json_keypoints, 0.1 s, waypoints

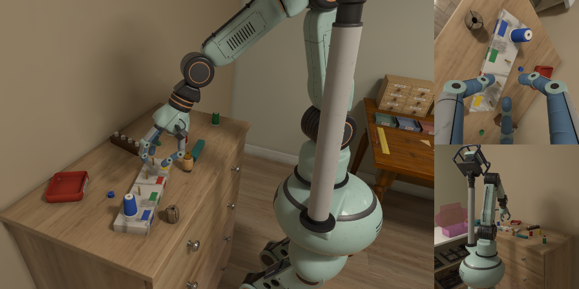R 318 371 131, 24 38 -89, 88 31 37, 45, tips 0 -30 146, 26 15 146, -26 15 146. Base. Camera -140 821 563, 44 -73 -52, -84 -55 6
{"arm": {"points": [289.8, 324.9, 237.8, 290.2, 360.7, 118.8, 346.7, 380.9, 142.6], "thumb": [0.0, -30.1, 146.1], "index": [26.2, 15.1, 146.1], "middle": [-26.2, 15.3, 146.5]}, "base": [0.0, 0.0, 0.000]}

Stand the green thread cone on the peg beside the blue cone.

{"arm": {"points": [293.5, 275.9, 230.1, 297.6, 311.4, 111.1, 356.4, 324.6, 134.6], "thumb": [0.0, -30.2, 146.1], "index": [27.0, 15.7, 146.1], "middle": [-26.0, 15.2, 146.3]}, "base": [0.4, 0.8, 0.000]}
